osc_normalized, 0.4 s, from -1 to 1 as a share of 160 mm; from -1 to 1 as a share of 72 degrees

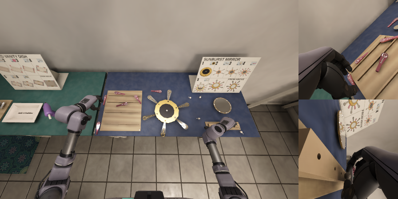R 347 -599 24, -21 -75 -62, 85 -45 26, 9, tips 15 29 108, 22 62 110, 5 44 74, -11 40 66, -27 38 59. L 472 351 134, 14 -3 -99, -96 26 -14, 34, tips 15 -22 125, 23 -72 125, 5 -71 125, -11 -40 66, -27 -38 59. Base. Head 0 66. Camera 220 0 786, 41 0 -91, 0 -100 0

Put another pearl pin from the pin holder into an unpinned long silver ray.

[0.000, 0.000, 0.000, 0.000, 0.000, 0.000, 1.00, 0.000, 0.010, 0.001, -0.003, -0.032, 0.001, 0.000, 0.000, 0.000, 0.000, 0.000, 0.000, 0.000, 0.000, 0.000, 0.000, 0.000, 0.000, 0.000, 0.000, 0.000, 0.28, 0.000, 0.000, 0.000, 0.000, 0.000, 0.000, 0.000, 0.000, 0.000, 0.000, 0.000, 0.000, 0.000, 0.000, 0.000, 0.000, 0.000, 0.000, 0.000, 0.000]
